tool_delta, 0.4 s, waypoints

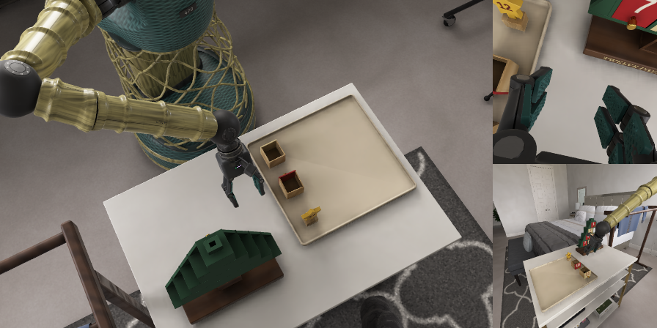R -86 1382 540, 19 90 -40, -90 0 -43, 66. Base. Camera 1491, -6 91 41, 100 6 0

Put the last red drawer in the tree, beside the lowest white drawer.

R453363502500499501500 B500500500
